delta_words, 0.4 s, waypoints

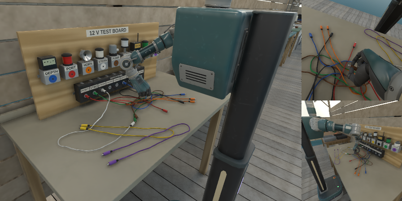R -13 488 1020, 8 89 45, 74 25 -62, 0, tips 18 37 106, 18 58 108, 6 46 60, -10 44 54, -22 43 50. Base. Camera 557, 2 46 89, 100 -5 0

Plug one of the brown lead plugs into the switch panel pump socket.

R right 4 up 4 away 48 tipaway 3 ccw 25 tipleft 4t502514492i503485490m500500502r500499501l500499501 B500500500
